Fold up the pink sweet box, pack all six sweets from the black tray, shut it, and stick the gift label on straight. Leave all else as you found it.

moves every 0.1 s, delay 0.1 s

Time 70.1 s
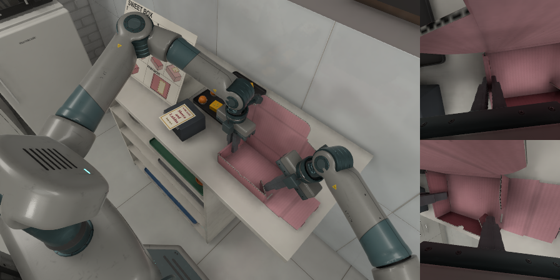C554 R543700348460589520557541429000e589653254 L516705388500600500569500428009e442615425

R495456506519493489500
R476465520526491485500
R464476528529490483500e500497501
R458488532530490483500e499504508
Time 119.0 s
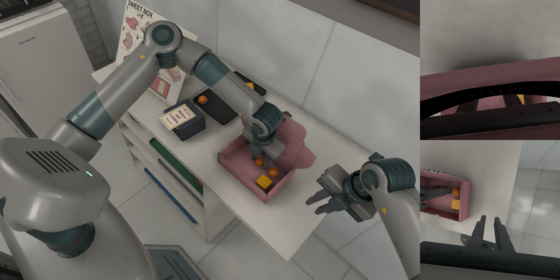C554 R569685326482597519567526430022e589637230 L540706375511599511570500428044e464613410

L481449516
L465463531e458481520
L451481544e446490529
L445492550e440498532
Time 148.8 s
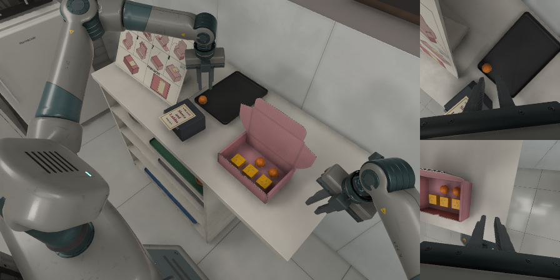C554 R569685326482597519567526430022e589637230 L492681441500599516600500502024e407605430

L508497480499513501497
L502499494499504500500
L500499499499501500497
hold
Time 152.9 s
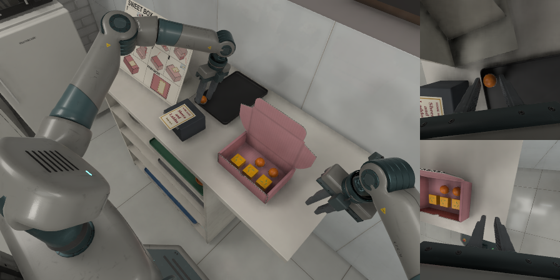C554 R569685326482597519567526430022e589637230 L488706450471596497573524564048e428618431

hold
hold
L499499499500500500497
hold
L499499500500500500497
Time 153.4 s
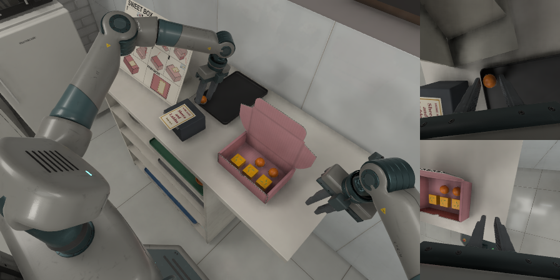C554 R569685326482597519567526430022e589637230 L488706450471596497573524564046e428618431

L499499500
L499499500500500500497
hold
L499499499500500500497
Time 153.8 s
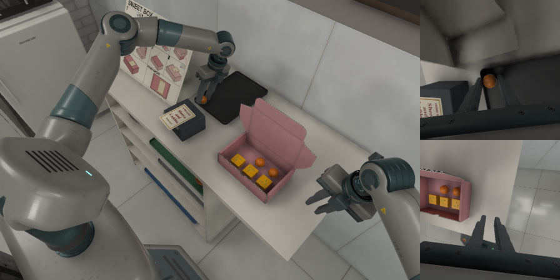C554 R569685326482597519567526430022e589637230 L488706450471596496573524564040e428618431

hold
L499499499500500500497
hold
L499499500500500500497
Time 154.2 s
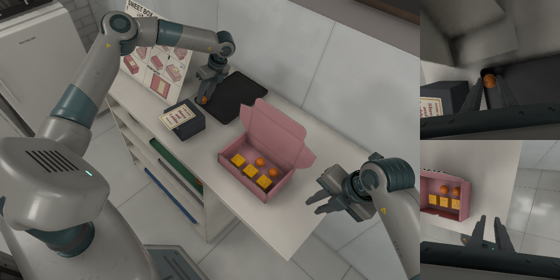C554 R569685326482597519567526430022e589637230 L488706450471596496573525564035e428618431

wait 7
L499498499
L499493499
L499485499
L499468499500503499500e500484495
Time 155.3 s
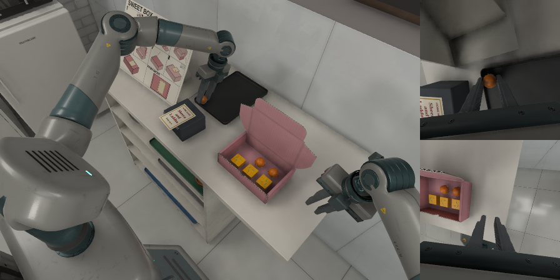C554 R569685326482597519567526430022e589637230 L488705450471596496573525564034e428618431

L500452499500508499500
L501443496500519500500
L503444491500528500500
L508454480500534500500
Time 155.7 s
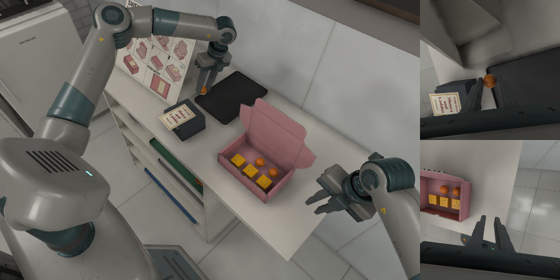C554 R569685326482597519567526430022e589637230 L488690450472596500581524553034e426611429

L513466469500537500500e504477489
L518479459500538501500
L520490452500538501500
L522496450500537500500
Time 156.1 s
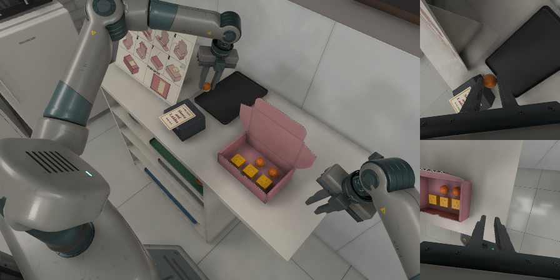C554 R569685326482597519567526430022e589637230 L493679439474596513596524514034e425602425

L521499449499537500500
L521499449499537500500e516493491
L522500449499537500500e518493491
L522502449499537500500e519495491
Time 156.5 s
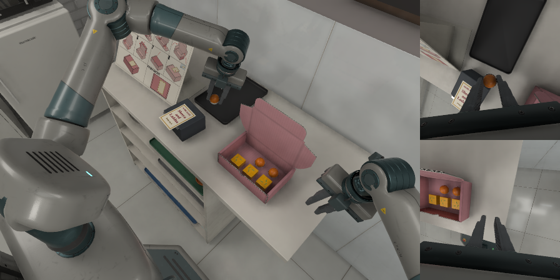C554 R569685326482597519567526430022e589637230 L501679422482596523593524471034e430599422

L522507450499536500500e520499492
L523517455499529500500
L527524459499520500500
L535522459499511499500
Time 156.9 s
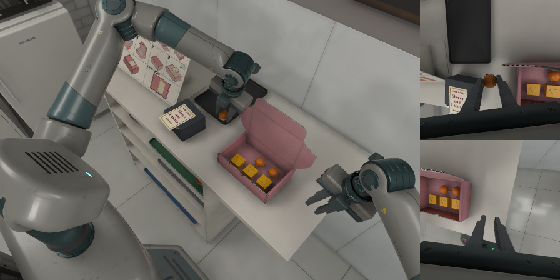C554 R569685326482597519567526430022e589637230 L509682406492596528574525438034e436597419

L542513457
L547505456e554504469
L545501458
L532500470
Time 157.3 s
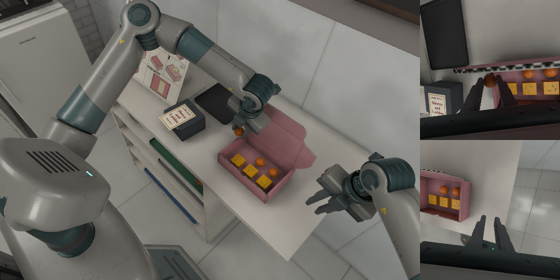C554 R569685326482597519567526430022e589637230 L523687391494596528570524433034e452600412

L516500484
hold
hold
hold
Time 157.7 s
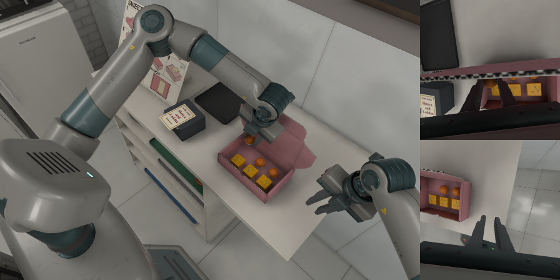C554 R569685326482597519567526430022e589637231 L530687385494596527570524433034e461601406

hold
L499516500
L498533500
L498544500
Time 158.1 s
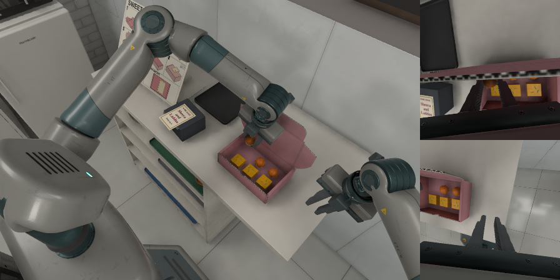C554 R569685326482597519567526430022e589637230 L530690385494596527570523433034e461601406

L498543500
L499534500
L498524499
L499513499
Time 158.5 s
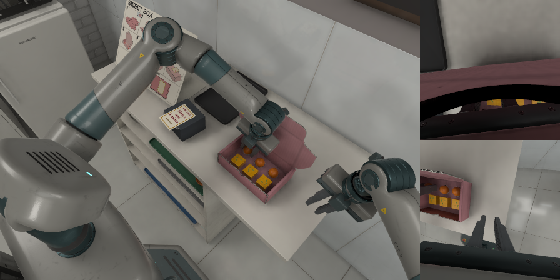C554 R569685326482597519567526430022e589637230 L530704385494596527570524433034e464610408

hold
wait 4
L498499501
hold
hold
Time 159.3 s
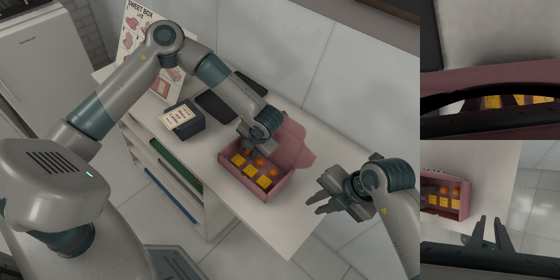C554 R569685326482597519567526430022e589637230 L530706385494596527570524433034e465612408

hold
hold
R500492503499518507512 L499499500501500500511
R502485507499536514500 L499498500
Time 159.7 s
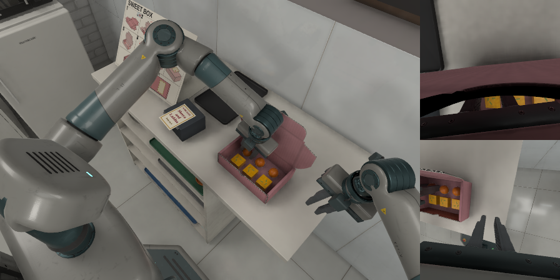C554 R569685326482597519566526430027e589637230 L530706385494596527570524433039e465612408

R504480509497548520500 L499493500
R505479509496552523500e498497490 L498485500500500500500e498491498
R504479510494552525500e498496491 L498467500e493481497
R504478510493551526500e498496492 L494451501e487473497
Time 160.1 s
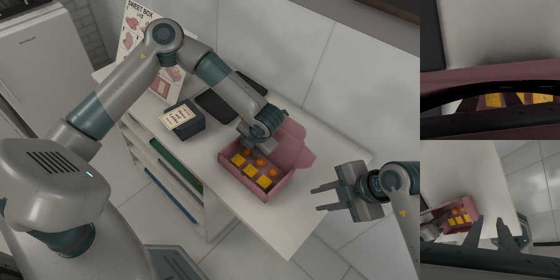C554 R571679329473592528513532406034e588636228 L530703386494596528570524433045e465611408

R504478510492550528500e498497493 L481448504e476471503
R505478510490549529500e498498493 L466455507498498500500e466474511
R505479510489548531500e499498496 L458470509493489498500
R504478511487547532500e499498496 L458482509487478497500
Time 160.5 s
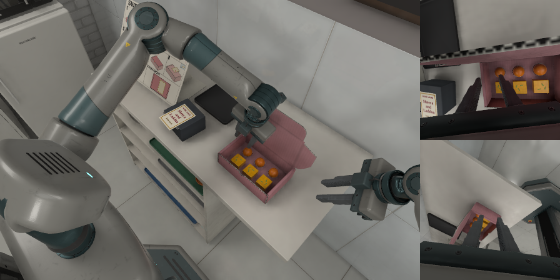C554 R573672332463585538449516415034e587635225 L523687387494596527571523433045e457601409

R504479511486545534500e499499496 L460489509482470496500
R504479510485544535500e499497497 L463491510480467495500
R505479510484542536500 L467488512480466495500
R504478510483541537500 L472483516480467495500
